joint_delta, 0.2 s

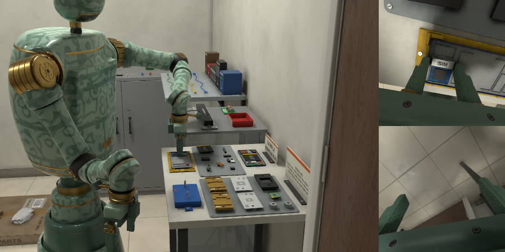R joints 24 -11 35 109 82 164 63, 373 -367 -9, -7 0 -100, 0 100 0, 110. L joints 80 52 -104 125 91 -88 -55, 352 212 22, 0 0 -100, 38 -93 0, 38. Torso joints 334. Base. Camera 808 -1204 604, -27 91 -31, 96 28 -1

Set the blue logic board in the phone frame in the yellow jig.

R500500500500500500500500 L518503509501533493477500 B500500500
